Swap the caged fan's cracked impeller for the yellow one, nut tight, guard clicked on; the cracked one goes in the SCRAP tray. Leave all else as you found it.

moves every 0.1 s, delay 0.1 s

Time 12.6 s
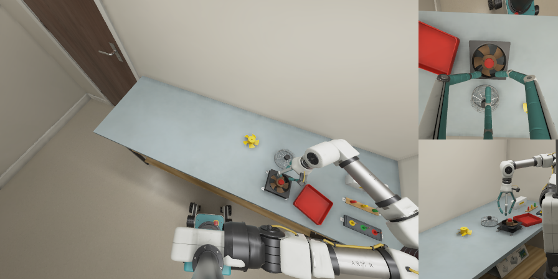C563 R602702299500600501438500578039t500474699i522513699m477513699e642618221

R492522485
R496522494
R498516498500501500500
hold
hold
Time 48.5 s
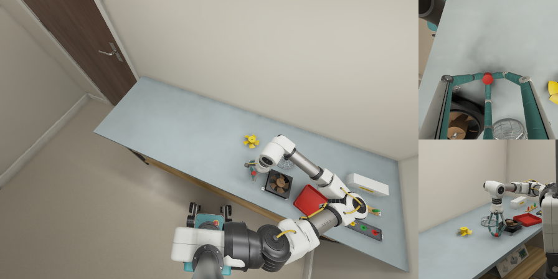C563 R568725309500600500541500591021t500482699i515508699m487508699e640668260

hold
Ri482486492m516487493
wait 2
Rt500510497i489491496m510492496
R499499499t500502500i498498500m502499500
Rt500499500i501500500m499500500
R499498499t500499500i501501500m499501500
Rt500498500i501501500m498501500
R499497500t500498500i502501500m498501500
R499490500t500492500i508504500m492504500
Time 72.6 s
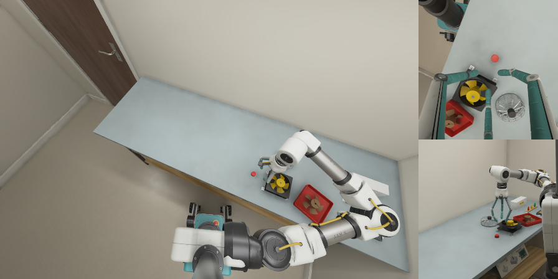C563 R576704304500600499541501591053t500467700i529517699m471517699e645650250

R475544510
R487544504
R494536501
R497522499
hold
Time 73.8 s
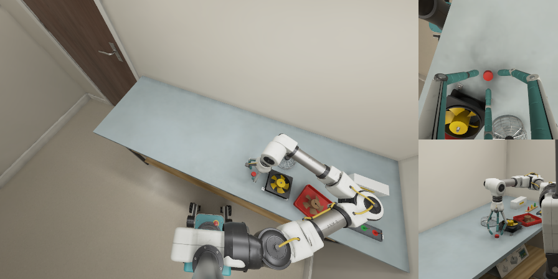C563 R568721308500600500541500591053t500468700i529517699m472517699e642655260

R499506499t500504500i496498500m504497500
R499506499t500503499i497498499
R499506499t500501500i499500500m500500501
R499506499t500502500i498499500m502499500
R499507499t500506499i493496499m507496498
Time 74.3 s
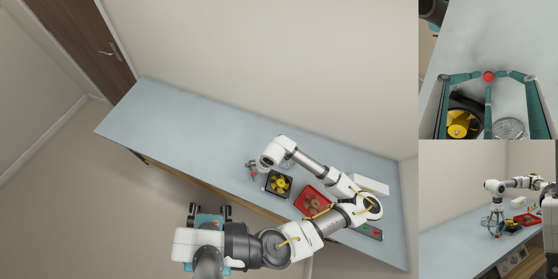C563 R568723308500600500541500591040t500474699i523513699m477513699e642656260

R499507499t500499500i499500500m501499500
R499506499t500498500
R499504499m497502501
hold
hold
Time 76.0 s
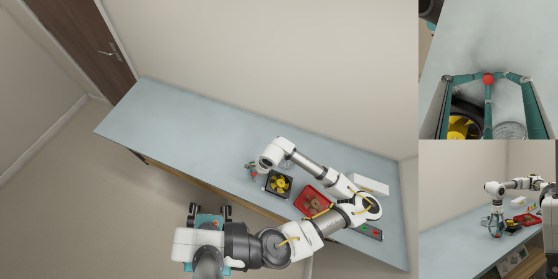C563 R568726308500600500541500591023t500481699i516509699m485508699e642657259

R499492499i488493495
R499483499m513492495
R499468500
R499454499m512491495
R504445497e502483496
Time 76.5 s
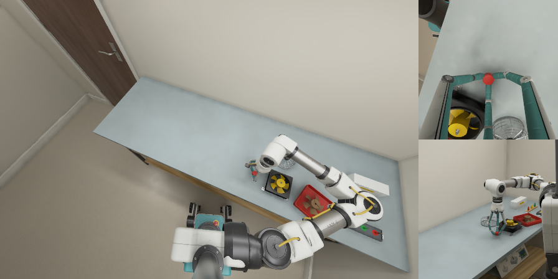C563 R568721308500600500541500591021t500483698i515509699m486509699e642656259

R511443493e505482487
R525453486e510484468
R539468478
R551483472
R557492470
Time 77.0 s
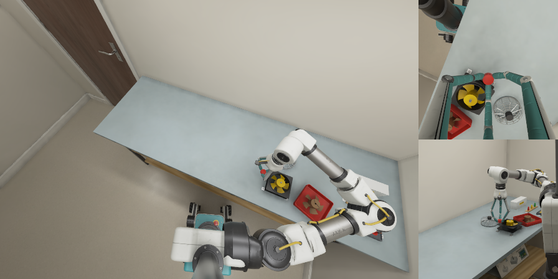C563 R577703304499600500541500591021t500483699i515509699m486508699e644650253

R557499470
R553504472
R540510478
R525515486
R512514493500500499500i488492495m512490495
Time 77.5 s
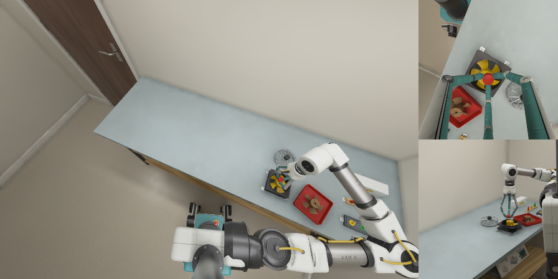C563 R597704294499600500541500591021t500483699i515509699m486508699e647648225

R504509497
hold
Rt500510497i489492496
hold
hold
hold
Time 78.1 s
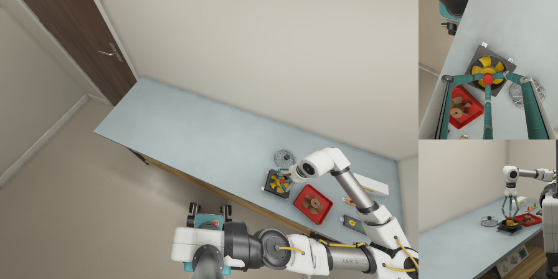C563 R599708293500600500541500591021t500482699i515509698m486508699e647648220

R498500500
R498502500
R498503500
R499504500
R499505500
R499505500
R499505499i490491496
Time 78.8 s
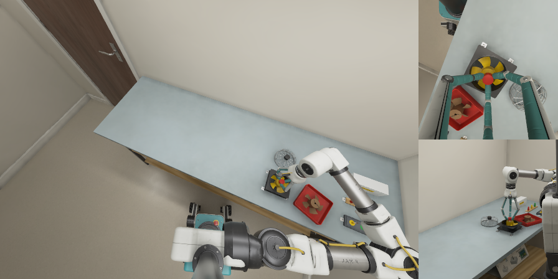C563 R599709293500600500541500591021t500482699i515509698m486508699e647648220

R499504499
hold
R499499499
hold
Rm512492496
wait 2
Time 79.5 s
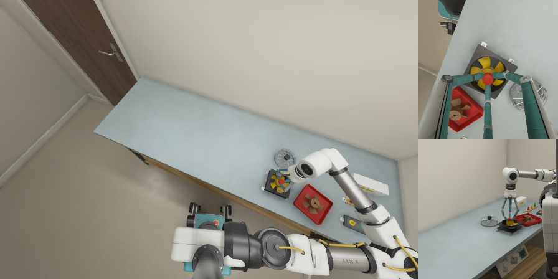C563 R600710294500600500541500591021t500482699i515508698m486507699e647648220

hold
R498500499500506500500
R498501499500514500500t500513496i487490495m514490495
R498501499500526500500m515489494
R498501499500537500500i486490495
R498501499500550500500
R498501499500561500500
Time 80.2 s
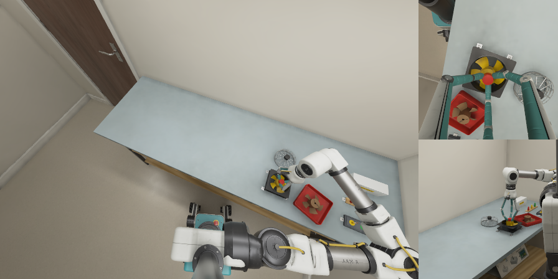C563 R600710294500600500560500580021t500482699i515508698m486508699e647648220

R498501499500568500500m514488494
R498501499500572500500
R498501500500573500500
R498501500500573500500
R498501500500574500500
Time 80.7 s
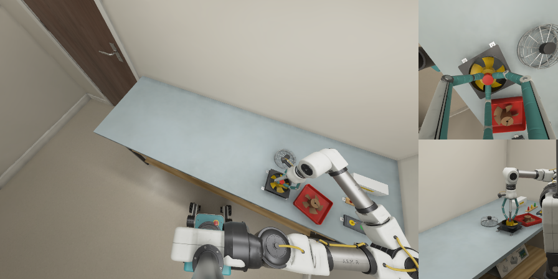C563 R600710293500600500600500504021t500482698i515508698m486508699e647648220

R498501500500574500500
R498501500500574500500e500501497
R498501500500574499500
R499501500500574499500
R499501501500574499500
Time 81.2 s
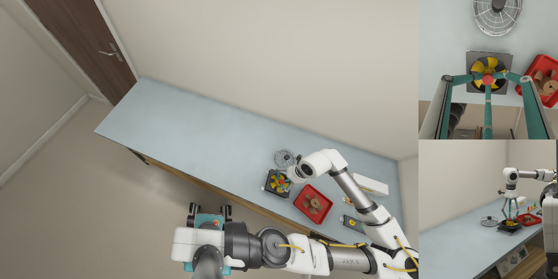C563 R599710293500600500558500419021t500482698i515508698m486508699e647647220

R499501501500574500500
R499501501500574500500
R499501500500574500500
R499501500500573499500
R499501500500573499500e501501497
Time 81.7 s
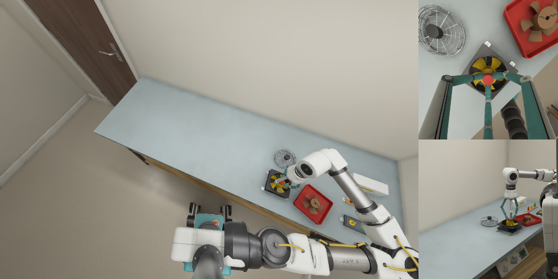C563 R599710293500600500463499407021t500482698i515508698m486508699e647647220

R500501500500574499500i486491494m513487494
R500501500500574500500
R500501500500574500500
R500501500500574500500
R500501500500574500500
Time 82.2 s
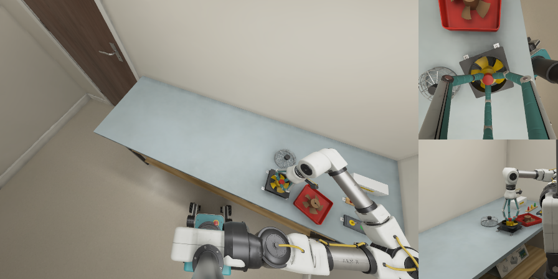C563 R599711294500600500402500480021t500482698i515508698m486507699e648647220

R500501500500574500500
R500501499500570500500e500502497
R500501499500552500500
hold
hold
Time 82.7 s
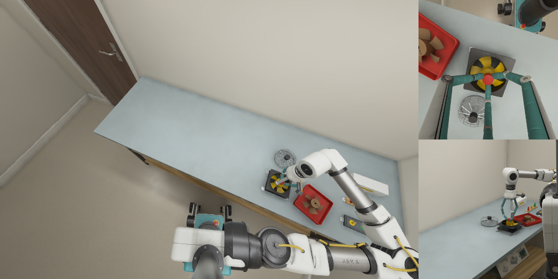C563 R600711294500600500426500567021t500482698i515508698m486507699e648647219

hold
hold
hold
R499499499t500510497i490493496m510490496
R499497499500498500500t500503499i497497499m503497499
R499497499500494500500t500499500i501500500m499500500
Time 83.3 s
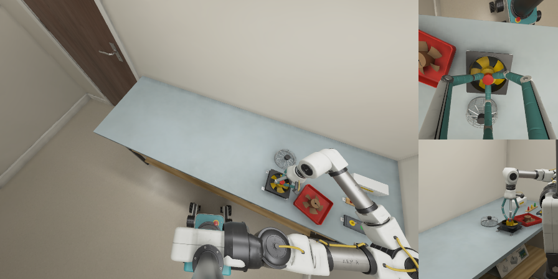C563 R600710293500600500434500575021t500482698i515508698m486508699e647648219

R499497498500486500500t500499500i501501500m499501500
R499498498500468500500t500498500i501501500m499501500
R499498499500451500500t500498500i502500500m498501500
R499498499500438500500t500498500
R499498500500432500500i501500500
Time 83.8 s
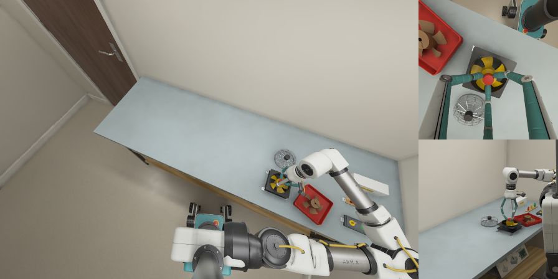C563 R599710293499600500411500546028t500479699i518510699m483509699e647647219

R499499499500429499500i501501500m497502500
R498499499500428499500t500499500
R498499499500428500500
R498498500500428500500t500498501i501501501
R499499499500428500500i501501501
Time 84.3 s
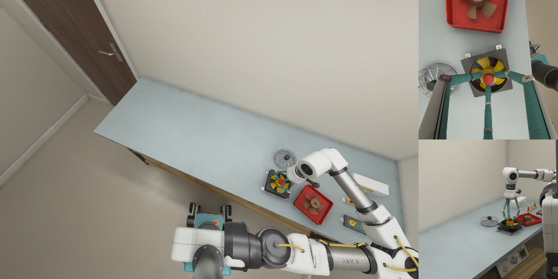C563 R599710293500600500411500454032t500478699i519511699m480511699e647647220

R499499499500428500500
R499499499500428500500e501501496
R499498499501428500500
R499499500501428500500
R498499499500429500500
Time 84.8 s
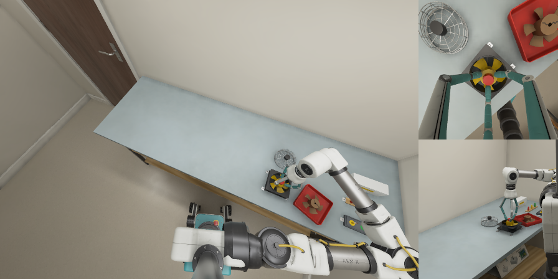C563 R599710293500600500489500401034t500476700i520512700m480511699e647647220

R498499499500429500500
R498499499500428500500
R499499499500428500500
R499498499500428500500e501502497
R499498500500428500500
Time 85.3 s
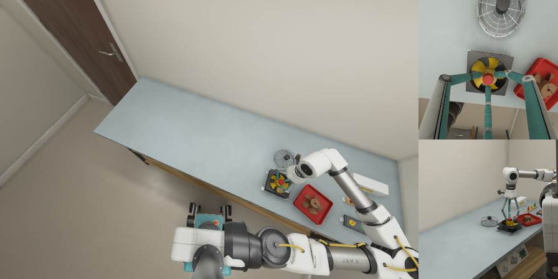C563 R599710293500600500577500436034t500476700i520512700m480511699e647647220

R499498500500428500500
R499499499500428500500
R499499499500428500500
R498499499500428500500
R498499499500428500500
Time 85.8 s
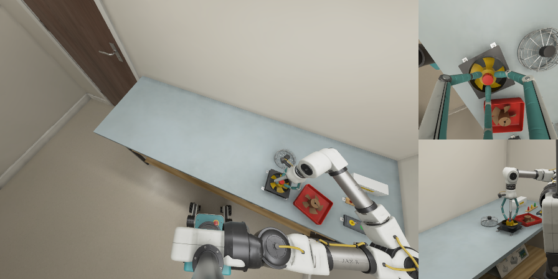C563 R599710293500600500596500528034t500476700i520512700m480511699e647648220

R498499499500429500500
R499499499500429500500
R499498499500428500500
R499498499500432500500
R499499499500450500500e500502498
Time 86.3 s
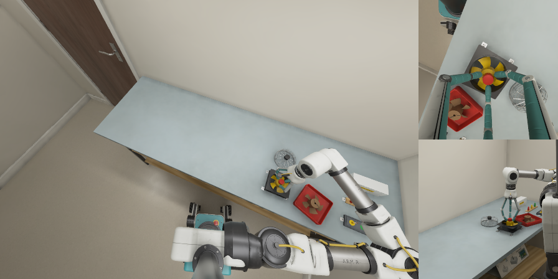C563 R599710293500600500531500595034t500476700i520512700m480511699e647647219

R499499500500471500500
hold
hold
hold
hold
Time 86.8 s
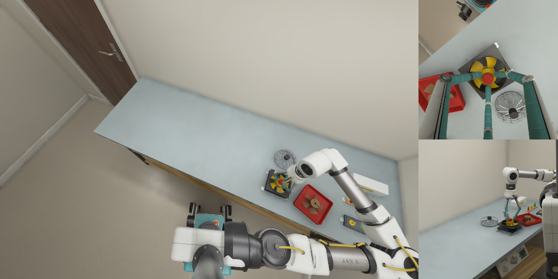C563 R599710294500600500496500600034t500476700i520512700m480511699e647648220

R499499498500501500500t500503500i497499500m502499500
R499498498500503500500t500505500i496498500m504498500
R498498498500505500500t500505500i496497500
R498498498500508500500t500505500i496497500m504498500
R499499499500512500500t500505500i500499500m504498500
R499499499500519500500t500500499m500500501
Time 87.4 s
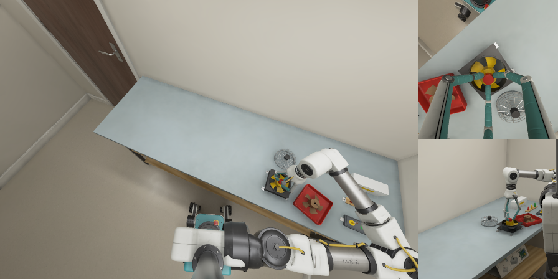C563 R599710293500600500501500600025t500481700i517510700m484509699e647648219

R499499499500532500500t500506498i491495497m507495498
R498499499500544500500t500511496i483491494m513491495
R499499499500556500500t500510497i485493495m512491495
R499498499500564500500t500511496i484493494m513490494
R499498499500569500500t500511497
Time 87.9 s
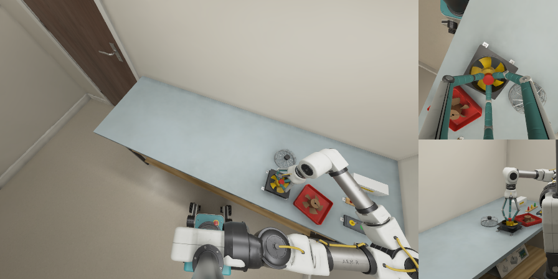C563 R599710293500600500544500590022t500483699i516509699m485510699e647648219

R499498499500571499500
R499498499500571499500i485493495
R499498499500571500500e500502498
R499498499500572500500
R499498499500572500500
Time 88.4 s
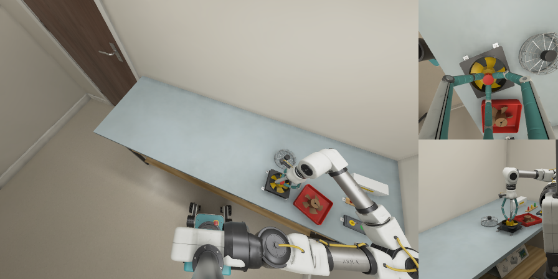C563 R599710293500600500599500516021t500483699i515508699m486509699e647647219

R499498499500572500500
R499498499500572500500
R499498499500572499500
R499498499500572499500
R499498500500571499500t500513496i485494495m514490494
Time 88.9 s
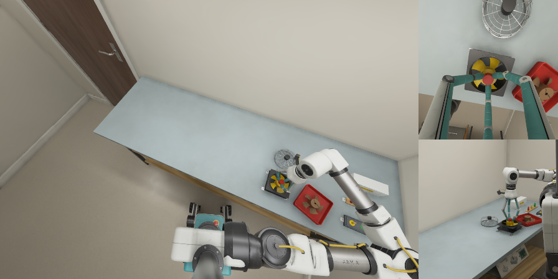C563 R599710293500600500568500427021t500483699i515508699m485509699e647647219

R499498499500571500500t500512496i486494495m513490494
R499498499500572500500
R499498499500572500500
R499498499500572500500e500501498
R499498499500572500500
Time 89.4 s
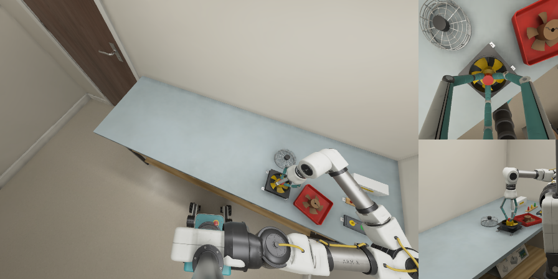C563 R599710293500600500478500402021t500483699i514509699m484508699e647647219

R499498499500572500500i488492495m515490494
R499498499500572500500
R499498499500572500500
R499498499500571500500
R499498499500571499500
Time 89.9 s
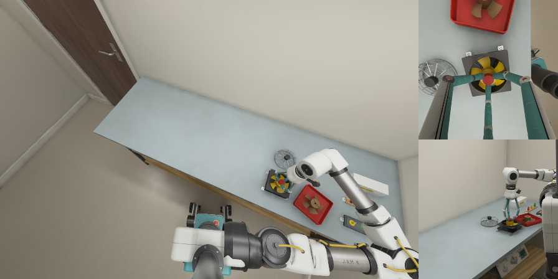C563 R599710293500600500407500464021t500483699i514509699m484509699e647647219

R499498499500572499500i486491495m515489494
R499498499500572500500t500513496i484490494m517487492e500502498
R499498499500568500500t500514495i481489492m519486491
R499498499500550500500t500515495i480488492m520485491
R499498499500529500500
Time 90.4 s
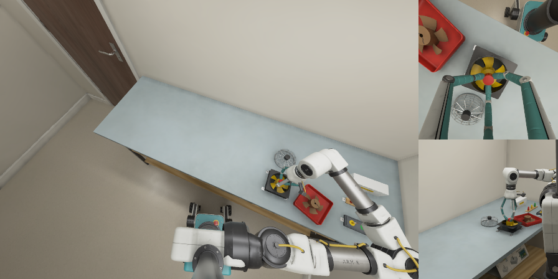C563 R599710293500600500418500557021t500484699i515509699m485509699e647647219

hold
Rt500512496i484490494m517487493
Rt500510497i487492495m513489494
Ri486491495m515488494
Rt500507498i490494497m510492496
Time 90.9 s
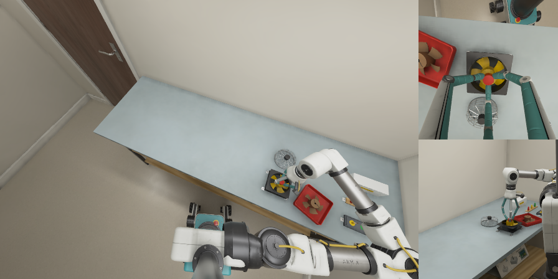C563 R599710293500600500434500575021t500483699i515509699m485509699e647647219

R499498499500499500500t500503499i496498499m504497499
R499498499500498500500t500499500i500501500m499500500
R499498499500493500500t500499500i501501500m499501500
R499498499500486500500t500498500i501501500m499501500
R499499499500468500500t500498500i502500500m498501500
R499499499500451500500t500497500i503501500m497501500
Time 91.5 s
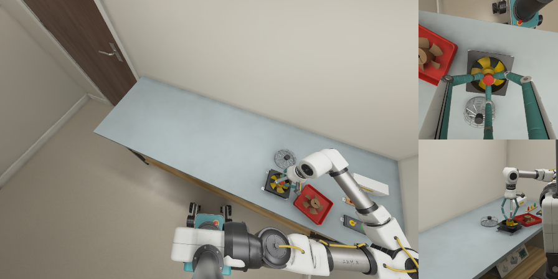C563 R599710293499600500427500569026t500481699i517511700m483510699e647647219

R498499499500437500500m498501500
R498499499500431500500t500498500i502501500
R498499499500429500500t500498500m499500500
R499499499501429500500
R499498500501428500500i501500500
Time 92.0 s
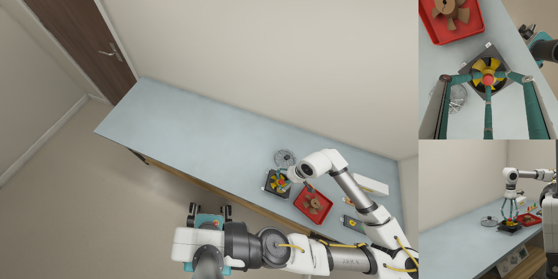C563 R599710293500600499400499491033t500477699i520512700m480511699e647647219

R499498500501428500500
R498498499500428499500e501502498
R498499499500428499500
R498499499500428500500t500499501
R499499499500428500500
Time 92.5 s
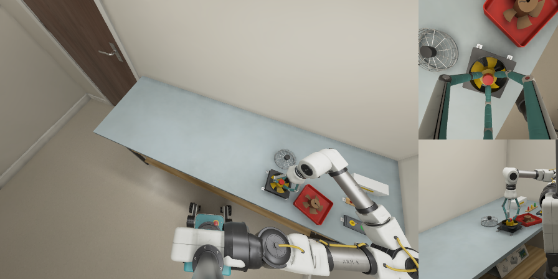C563 R599710293500600500452500412034t500477699i521512700m480511699e647647219

R499499499500428500500
R499498499500428500500
R499498499500428500500
R499498499500428500500
R499499499500428500500
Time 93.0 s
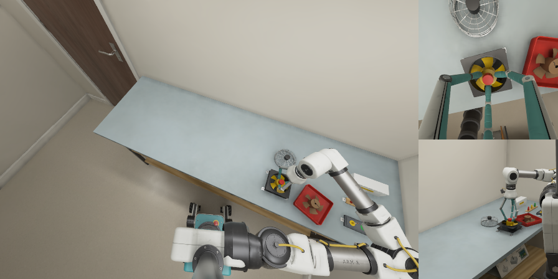C563 R599710293500600500547500412035t500476700i521512700m480511699e647647219

R499499499500428500500e500502496
R498499500500428500500
R498499500500428500500
R498499499500428500500
R499498499500428500500
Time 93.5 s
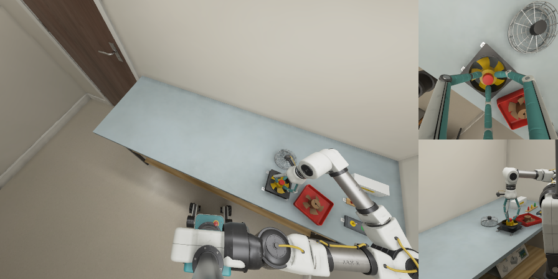C563 R599709292500600500599500490035t500476700i521512700m480511699e647647219

R499498499500428500500
R499499499500428500500
R499499499500428500500
R499499499500428500500
R499498499500428500500
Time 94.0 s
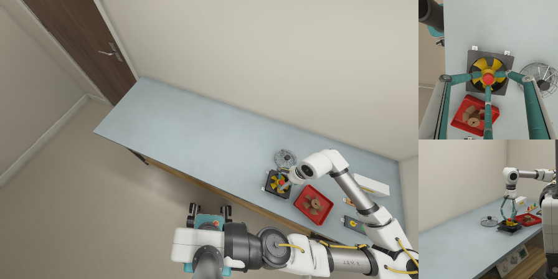C563 R599709292500600500563500577035t500476700i521512700m480511699e647647218

R499499500500432500500
R499499500500450500500e501502498
R498499499500471500500
R498498499
hold
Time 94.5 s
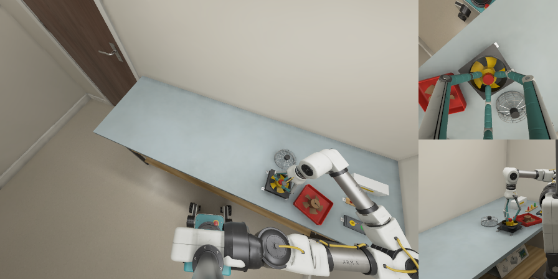C563 R599710293500600500497500600035t500476700i521512700m480511699e647648219

hold
hold
R499499500500501500500t500504500i497498500m502499500
R499499500500502500500t500506500i495497500m504498500
R499499500500505500500t500506500m504498500
R499499500500508500500t500506500i495497500m504498500
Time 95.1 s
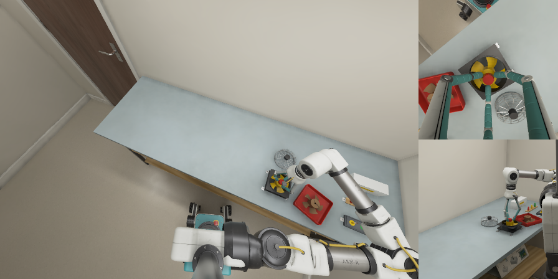C563 R599710293500600500496500600029t500479700i518511700m482510699e647648219

R499499499500513500500t500501499i499499499m504498500
R499499499500519500500t500501499m504497500
R499499499500532500500t500508498i491495497m507495498
R499498499500544500500t500514496i483491495m513491495
R498498499500556500500t500515495i483491494m513490494
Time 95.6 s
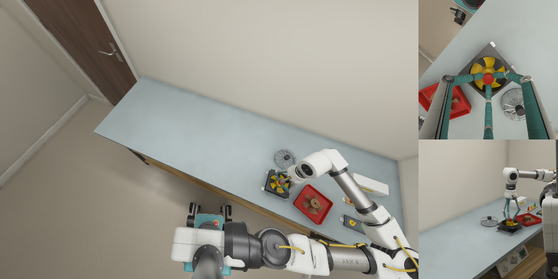C563 R599710293500600500516500599023t500482700i517509699m486509700e647648219

R499498500500564500500
R499498500500569500500t500513496
R499498500500571500500
R499498500500572500500
R499498500500572499500t500515495i483490494m515489493e501501497
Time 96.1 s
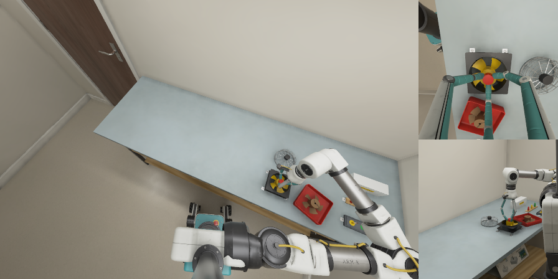C563 R599710293500600500584500554021t500483700i515509699m486509699e647647219

R499498500500572499500t500517494i482489493m517488492
R499498500500572499500t500519494i480488492m519487492
R499498500500572500500m519487491
R499498499500572500500t500518494i481487492
R499498500501572500500m519486491
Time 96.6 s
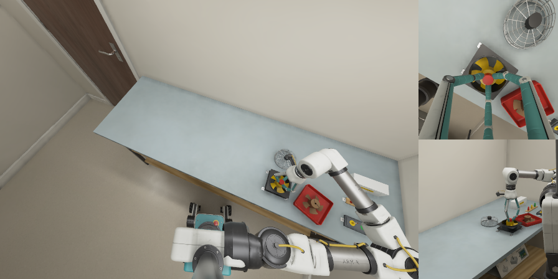C563 R599710293500600500591500460021t500483699i514509699m486509699e647647219

R499498500500572499500
R499498500500572499500
R499498500500572500500e500502498
R499498500500572500500
R499498500500572500500
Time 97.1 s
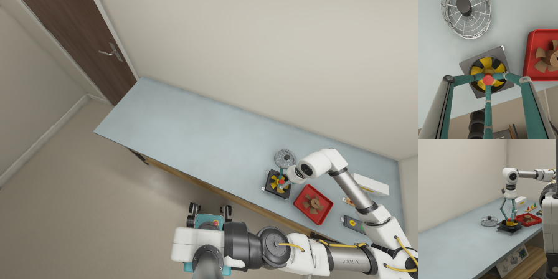C563 R599710293500600500517500402021t500483699i514509699m485509699e647647219

R499498500500572499500
R499498500500572499500
R500498499500572499500
R500498499500572500500i481485492m519485491
R500498499500572500500
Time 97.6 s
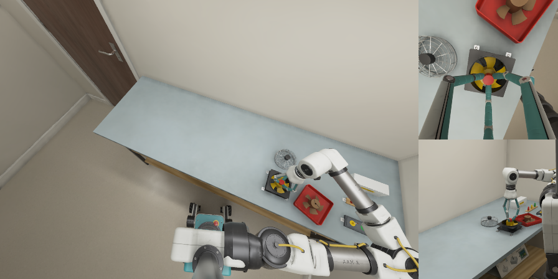C563 R599710293500600500428500431021t500484699i514509699m486509699e647647219

R500498499500572500500
R500498499500572499500e500501498
R499498499500572499500
R499498499500572499500
R499498499500568500500
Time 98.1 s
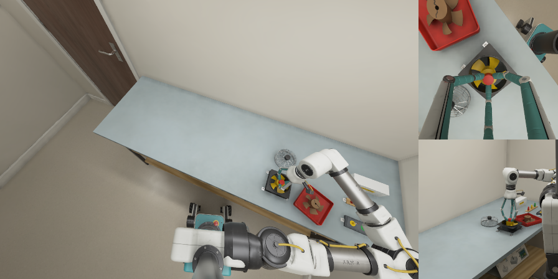C563 R599710293500600500402500521021t500484699i515509700m486509699e647647219

R500498499500550500500
hold
Rt500512496i487489494m512488494
R499498499500504500500t500514495i484488493m514486493
Rt500516495i482487492m516485492
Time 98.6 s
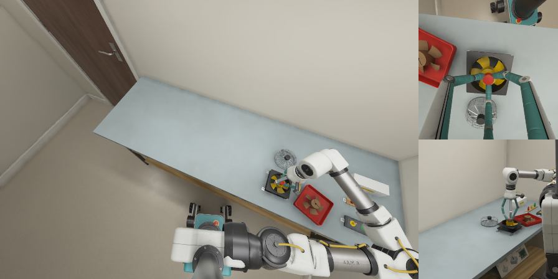C563 R599710293500600500433500575021t500483699i515509700m486509699e647647219

Rt500518494i480486491m518484491
Rt500514496i485489494m513488494
Rt500504498i495496498m504496498
R499498499500498500500t500499500i501500500m499500500
R499498499500493500500t500499500i501501500m499501500
R499498499500485500500t500498500i502501500m498501500
R499498499500468500500t500498500m498501500
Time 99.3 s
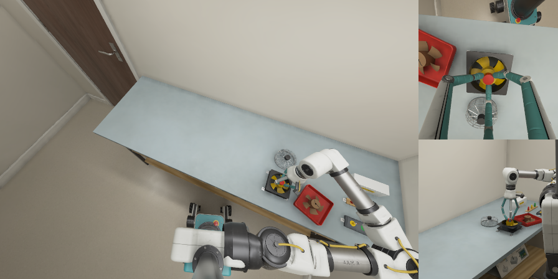C563 R599710293499600500433500574025t500481699i517510700m485510699e647647219

R499499499500450500500t500495500i504502500m496502500
R499499499500437500500
R498499499501431500500m497501500
R498498499501429500500e500502498
R498498499501429500500
